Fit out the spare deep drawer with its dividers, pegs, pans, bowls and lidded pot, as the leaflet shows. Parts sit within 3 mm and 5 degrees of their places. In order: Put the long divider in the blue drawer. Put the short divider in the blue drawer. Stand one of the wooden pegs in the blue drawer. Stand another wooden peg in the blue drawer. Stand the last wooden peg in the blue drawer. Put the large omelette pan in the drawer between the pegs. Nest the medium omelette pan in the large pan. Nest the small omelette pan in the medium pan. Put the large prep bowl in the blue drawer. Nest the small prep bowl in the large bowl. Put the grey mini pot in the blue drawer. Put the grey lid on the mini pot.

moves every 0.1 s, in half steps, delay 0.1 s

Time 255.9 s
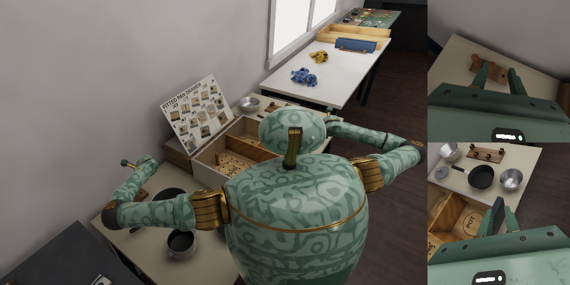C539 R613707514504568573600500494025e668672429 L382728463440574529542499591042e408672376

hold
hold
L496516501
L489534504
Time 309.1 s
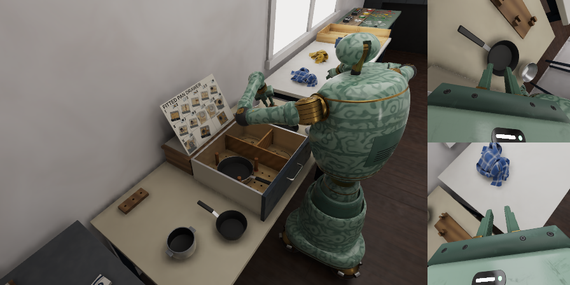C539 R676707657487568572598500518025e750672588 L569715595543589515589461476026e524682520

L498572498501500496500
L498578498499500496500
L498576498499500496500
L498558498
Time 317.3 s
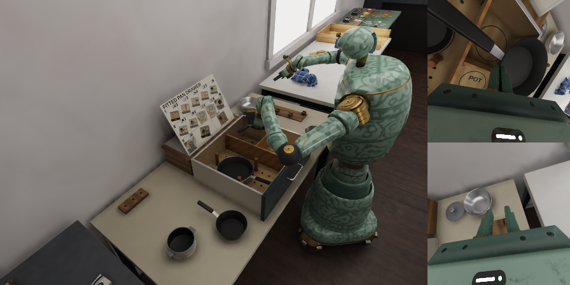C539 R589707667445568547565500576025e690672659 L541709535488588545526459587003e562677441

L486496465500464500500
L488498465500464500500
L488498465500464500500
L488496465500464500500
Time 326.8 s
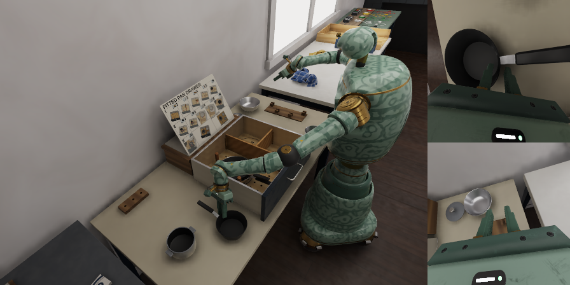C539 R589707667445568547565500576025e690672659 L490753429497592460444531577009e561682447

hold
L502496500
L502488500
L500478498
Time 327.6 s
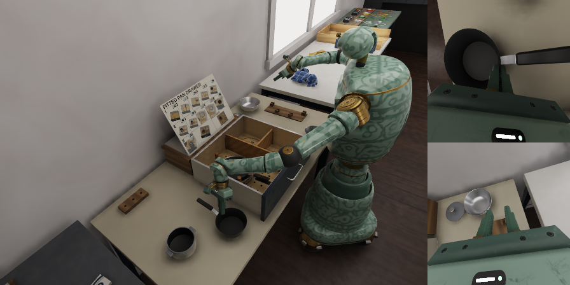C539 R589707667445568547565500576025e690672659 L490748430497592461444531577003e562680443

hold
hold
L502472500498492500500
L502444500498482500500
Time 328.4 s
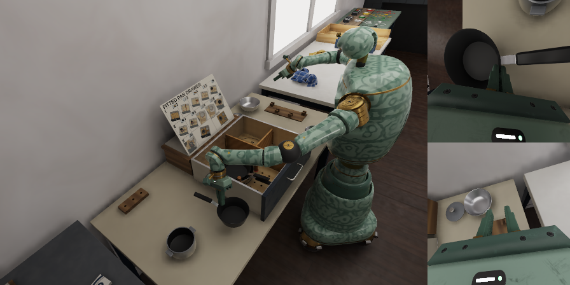C539 R589707666445568547565500576025e690672659 L491728430507592462426531560003e559671443

L510420512500462498500
L511432516500462500500
L513444519500462500500
L516454523500462500500
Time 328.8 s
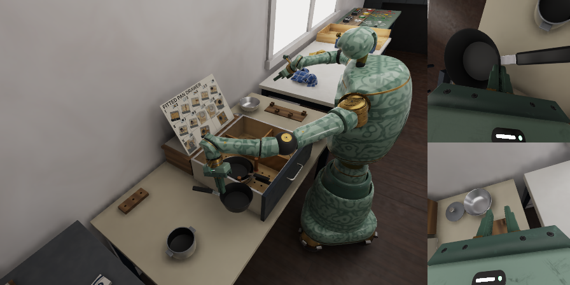C539 R589707667445568547565500576025e690672659 L493714433518592466413530538003e556665448

L518468526498460500500
L519478530498460498500
L520488534500462498500
L520494534500462500500
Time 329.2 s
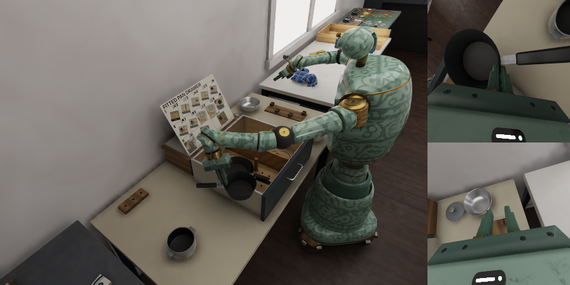C539 R589707667445568547565500576025e690672659 L497709439527592473406531511003e554662451

L520496534500462500500e502492498
L522496535500462498500e503488496
L522498537502462498500e501490492
L520498536502460498500e504490491
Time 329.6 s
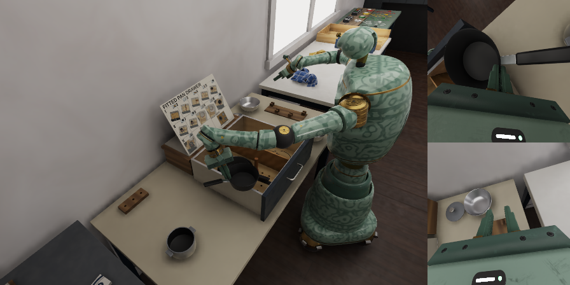C539 R589707667445568547565500576025e690672659 L500709446533592480406531488003e555661451

L520498536500460498500e506488489
L520498536500462498500e507490487
L520498536502462498500e509492483
L520498536502462498500
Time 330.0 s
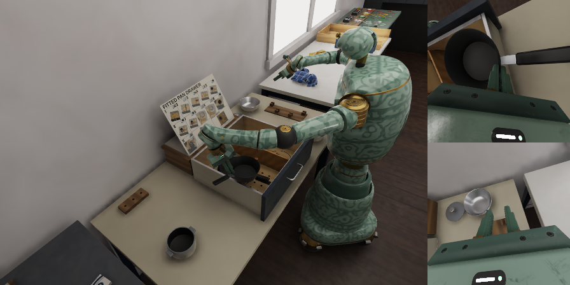C539 R589707667445568547565500576025e690673659 L505709454537592493415531459003e556658446

L520498536500460498500
L520498536500462500500
L520496536502462500500
L518496536502462498500
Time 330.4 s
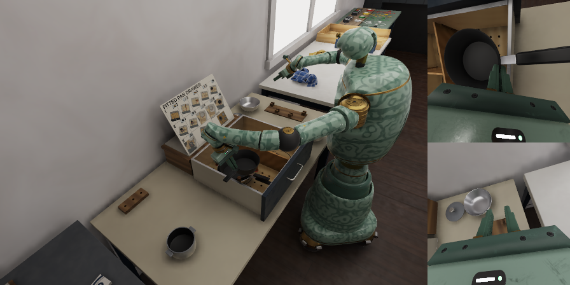C539 R589707667445568547565500576025e690673659 L509709462538593504430531436003e558658441

L518498536502460498500
L517498538502460498500
L518496536502462498500
L516496536502462498500
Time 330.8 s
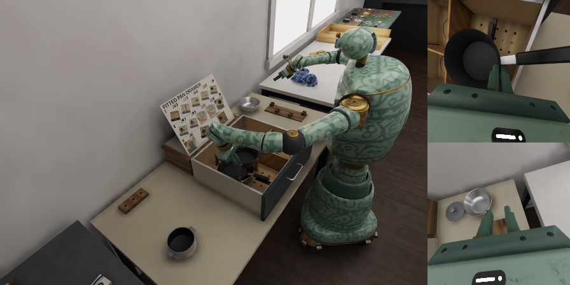C539 R589707667445568547565500576025e690673659 L512708470535592515452532419003e561657436

L516498536502462500500
L516498536502462500500
L516498534502462498500
L514500533502462498500
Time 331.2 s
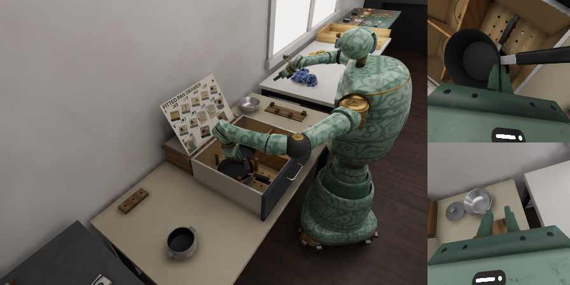C539 R589707667445568547565500576025e690673659 L515709477530592525477532408003e564657431

L513506529502464498500
L511512527502464500500
L510520522502462500500
L507524520502462498500
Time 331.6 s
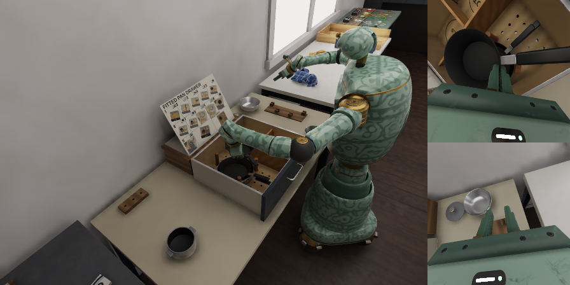C539 R589707667445568547565500576025e690673659 L517712483521592533504533406003e567658426

L505532515502462498500
L504538513502462500500
L502544509502462500500
L501552506502464500500
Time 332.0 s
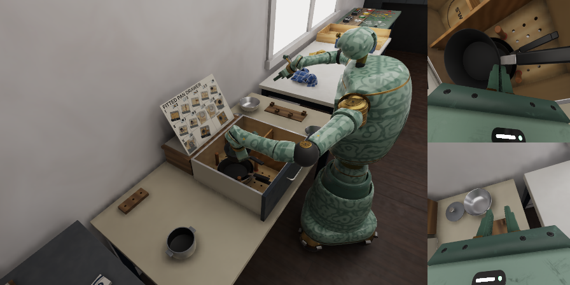C539 R589707667445568547565500576025e690673659 L518720486511592538531533411003e570661423

L500564502502466500500
L500570500500470500500
L500564498500480500500
L500550498
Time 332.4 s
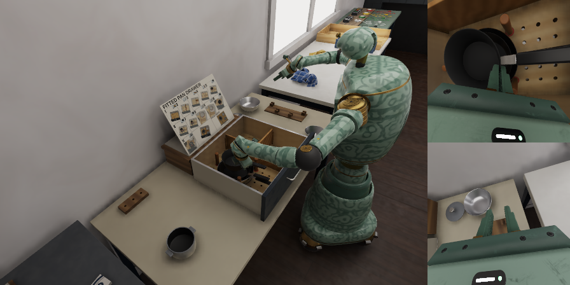C539 R589707667445568547565500576025e690673659 L518735487503592540549533420003e571664422

L500526498502498500500
hold
hold
hold
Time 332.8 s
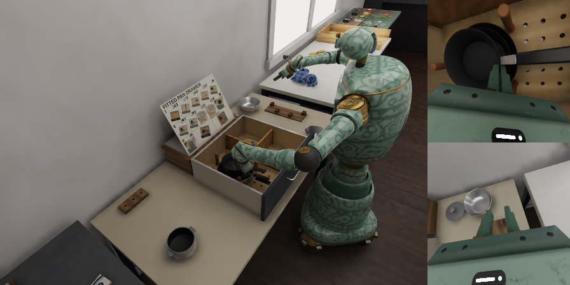C539 R589707667445568547565500576025e690672659 L518738487503591541550534420003e571666422

L502506500500500498500
L502516500499502494500
L502522500
L502524500500500498500
L502520498
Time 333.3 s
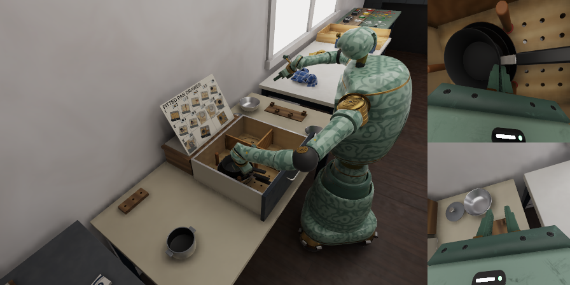C539 R589707667445568547565500576025e690673659 L518742487506592540551531420003e570668425

L500516498
L500510500
L500504500
hold
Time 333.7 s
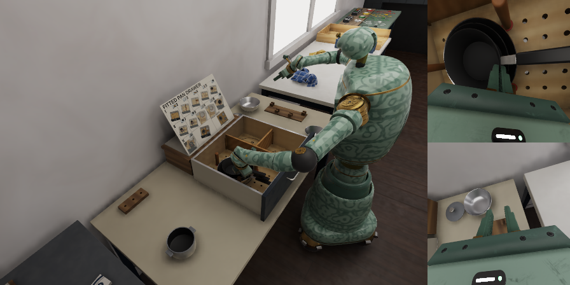C539 R589707667445568547565500576025e690673659 L518746487506592540551531420003e569669425

hold
L502500500500500500510
L502500500500500500509
hold
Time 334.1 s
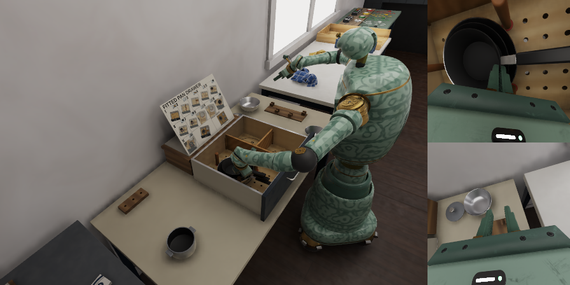C539 R589707667445568547565500576025e690672659 L518746487506591540551531420013e569669425

hold
L502496498
R496506497494506499500 L503480493
R491514496490514498500 L503458486
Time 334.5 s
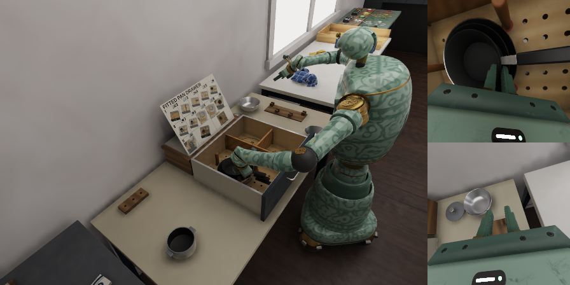C539 R589707666446569547566501575025e689673659 L518744486506592540551531420012e570668425

R487524495484522497500 L502438488500506500500
R483530495478526496500 L503430496498516498500
R479534492477528494500 L502450500497526495500
R479534492477530494500 L502476502497534493516
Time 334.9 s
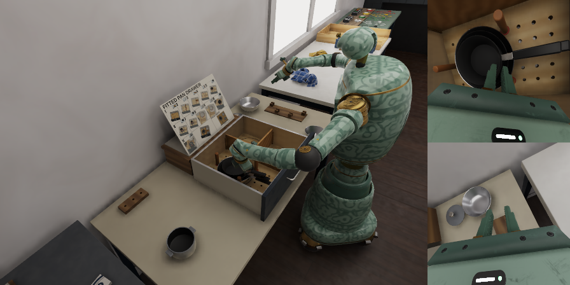C539 R585714665456578545579509561025e679679658 L519732485511592538542530415012e570665423

R479534492478530496500 L502490500497538493500
R479534490478530498500 L504490501497538493500
R479532490478530498500 L504490501497538493500
R479532492478530500500 L502492500497538493500
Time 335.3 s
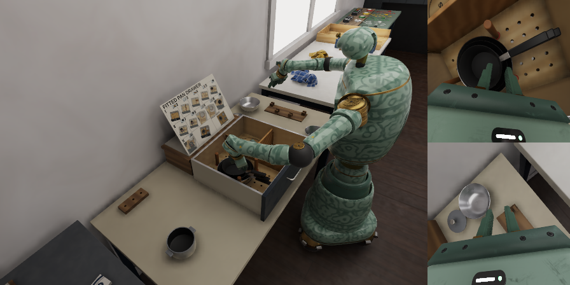C539 R580721664468586540590515540025e669683655 L519730485525592531518527405028e565665430

R477532492477530502500 L502492500497538493500
R478532490477530504500 L504490501497538493500
R478530490477528506500 L504490499497538495500
R478532490477528506500 L502490498497538495500
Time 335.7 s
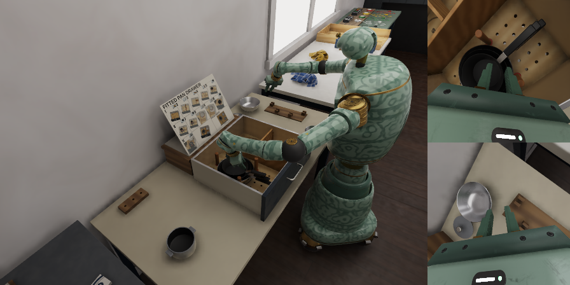C539 R575728662474591531596523515025e661686652 L520728485537591520492525403028e561666437

R476532489478530508500 L500492498497538493500
R474530489480530510500 L500492500497538493500
R475530491480528510500 L502490498497538495500
R475530491479528512500 L502490498497538495500
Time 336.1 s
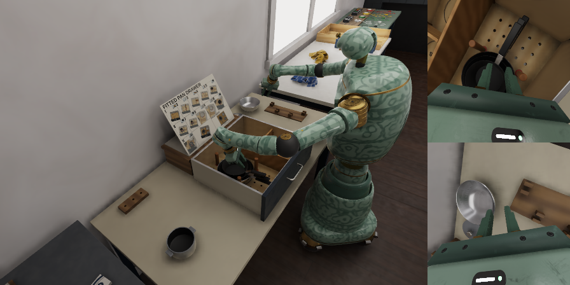C539 R570734660474594523596529493025e657689650 L519727485544590509469524408028e558666443

R476530489479530512500 L500490498497538495500
R475528491482528511500 L498490498495538495500
R481522492486522510500 L498490498495538495500
R487514495489514506500 L498490498495538495500
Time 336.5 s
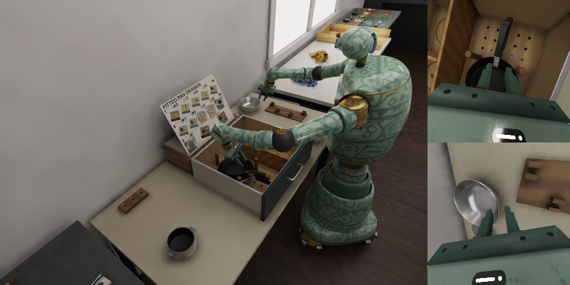C539 R565741658470594515589533469025e654692647 L519725484547588493445523420028e555665450

R494506497495508503500 L500490498494538497500
R498500500500502502500 L498492498494538499500
L496492497496538499500
R502498500 L496490497496538497500
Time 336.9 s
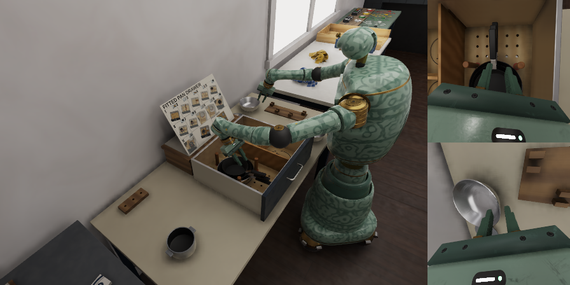C539 R563742658468594513587534464025e653694646 L519723484544586475423522440028e553664456

L496490497494538499500e495484515
L496490499494538501500e496480511
L496490499494538501500e496480509
L494490497494538501500e497486506
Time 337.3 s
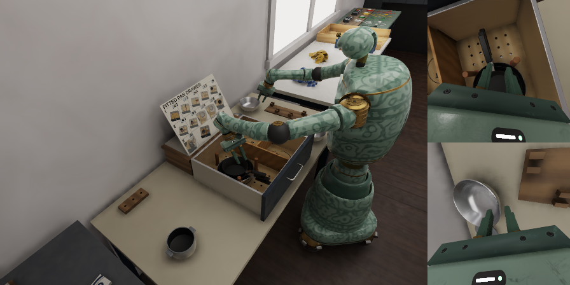C539 R564742658468594513587534464025e653693645 L518721483535585460409520464028e552661459

L492490499496538501500e500490500
L494490499496538501500e500488498
L494490499496538501500e498490500
L494490501495538503500
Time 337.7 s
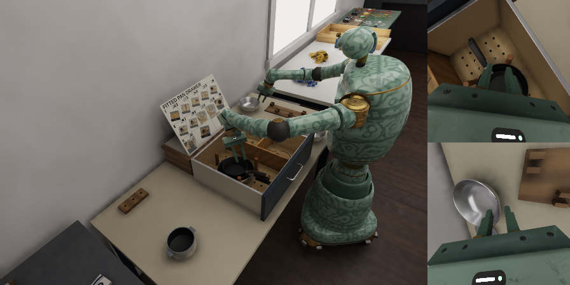C539 R563742658468594513587534464025e653693645 L516720483522584450403518487028e552659459

L494490501495538503500
L492490500495538503500
L492490500495538503500
L494492501495536503500
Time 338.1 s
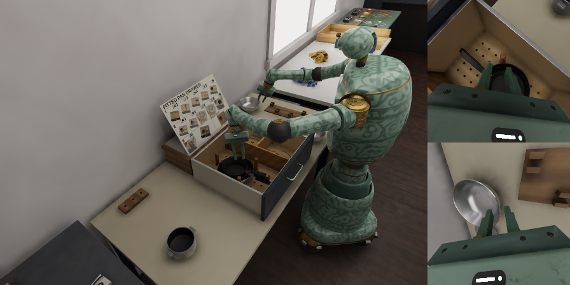C539 R563742658468594513587534464025e653693645 L514717484503582443403516518028e553659456

L493492503497536504500
L491490504497538506500
L491490504497538506500
L493490503499538506500
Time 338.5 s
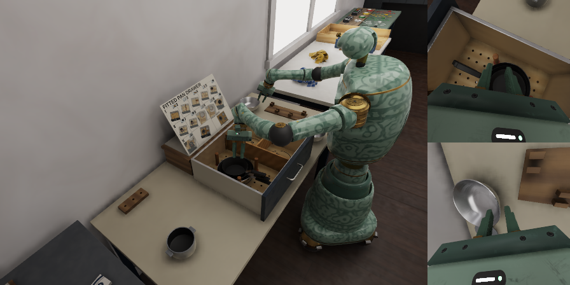C539 R564742658468594513587534464025e653693645 L512716484484580443411513544028e554661452

L493490505499538504500
L491490504499538506500
L491490506501538506500e513524472
L493492505501536506500e516524470
